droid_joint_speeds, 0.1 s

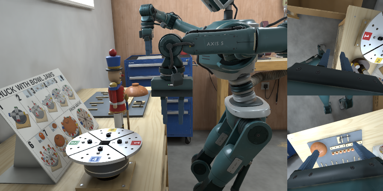R joints 116 33 -90 103 -65 98 -108, 402 -108 283, 0 0 -100, 0 100 0, 110. L joints 69 109 -68 113 96 -89 -89, 275 522 149, 1 1 -100, 100 -7 0, 33. Torso joints 406. Base. Camera 262 1182 403, 14 -96 -26, -99 -12 -6

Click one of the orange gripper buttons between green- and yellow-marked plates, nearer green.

[-0.01, -0.01, -0.01, 0.00, -0.01, -0.01, 0.00, 0.00, 0.17, 0.52, -0.22, 0.58, 0.08, 0.14, -0.03, 0.70, 0.004, 0.000, 0.000, 0.00]
